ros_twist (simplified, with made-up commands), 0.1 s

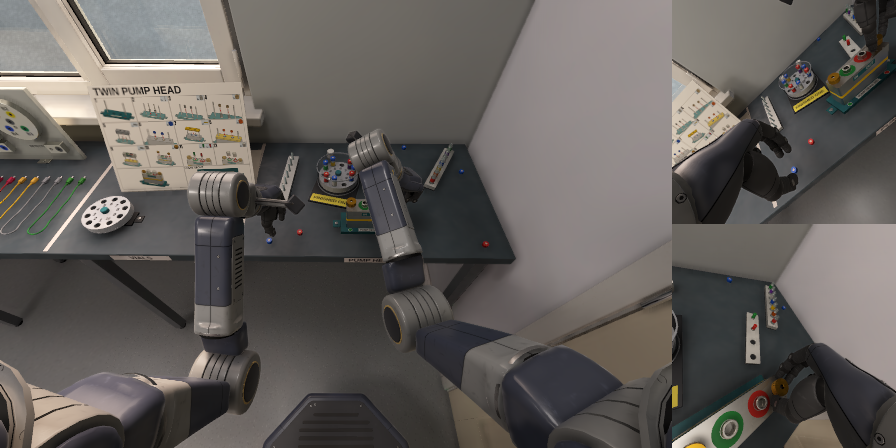R 601 -155 101, -1 0 -100, 50 -87 0, 23, tips 15 27 124, 24 66 126, 6 66 126, -9 40 59, -21 39 54. L 502 141 133, -1 1 -100, -99 13 1, 31, tips 15 -24 124, 24 -70 125, 6 -70 125, -10 -40 66, -21 -39 59. Base. Head 0 52. Camera 109 1 636, 61 0 -79, 0 -100 0

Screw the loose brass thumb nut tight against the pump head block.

right_twist: {linear: {x: 0.005, y: 0.000, z: -0.002}, angular: {x: 0.07, y: 0.02, z: 1.84}}
right_gripper: {position: 0.026}
right_thumb: {thumb_x: 0.000, thumb_y: 0.000, thumb_z: 0.000}
right_index: {index_x: 0.000, index_y: 0.000, index_z: 0.000}
right_middle: {middle_x: 0.000, middle_y: 0.000, middle_z: 0.000}
right_ring: {ring_x: 0.000, ring_y: 0.000, ring_z: 0.000}
right_little: {little_x: 0.000, little_y: 0.000, little_z: 0.000}
left_twist: {linear: {x: 0.000, y: 0.000, z: 0.000}, angular: {x: 0.00, y: 0.00, z: 0.00}}
left_gripper: {position: 0.031}
left_thumb: {thumb_x: 0.000, thumb_y: 0.000, thumb_z: 0.000}
left_index: {index_x: 0.000, index_y: 0.000, index_z: 0.000}
left_middle: {middle_x: 0.000, middle_y: 0.000, middle_z: 0.000}
left_ring: {ring_x: 0.000, ring_y: 0.000, ring_z: 0.000}
left_little: {little_x: 0.000, little_y: 0.000, little_z: 0.000}
cmd_vel: {linear: {x: 0.000, y: 0.000}, angular: {z: 0.00}}
head: {pan: 0.00, tilt: 0.00}
